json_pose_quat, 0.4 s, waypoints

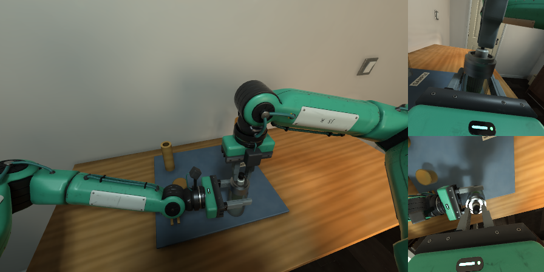R 415 -165 183, 0 0 -100, 0 -100 0, 25. L 415 -183 102, -1 -100 -2, -100 1 -1, 57. Camera 141 -16 531, 79 -14 -60, -17 -99 0
{"right": {"position": [0.415, -0.165, 0.183], "rotation": [0.002, 1.000, 0.000, -0.002], "gripper": 0.025}, "left": {"position": [0.415, -0.183, 0.102], "rotation": [0.495, 0.501, -0.510, 0.493], "gripper": 0.057}}

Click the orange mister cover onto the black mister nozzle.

{"right": {"position": [0.419, -0.166, 0.205], "rotation": [0.001, 1.000, 0.000, -0.001]}, "left": {"rotation": [0.494, 0.502, -0.508, 0.495], "gripper": 0.049}}
